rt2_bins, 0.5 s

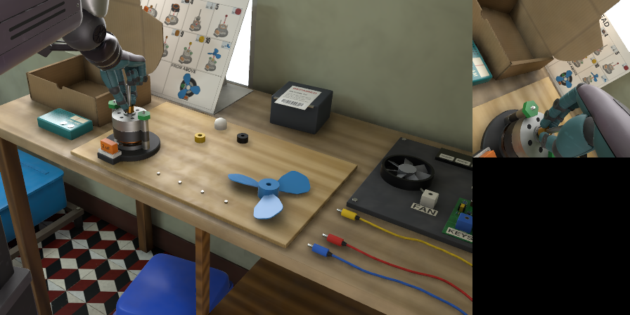R 475 2 119, 11 -16 -98, 99 9 10, 6, tips 16 32 124, 23 50 124, 6 55 125, -10 43 56, -22 41 51. Base. Camera -455 -411 583, 84 16 -51, 20 -98 3

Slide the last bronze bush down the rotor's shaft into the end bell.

0 128 127 128 129 129 128 255 128 122 130 128 129 129 128 131 129 128 128 128 128 128 128 128 128 128
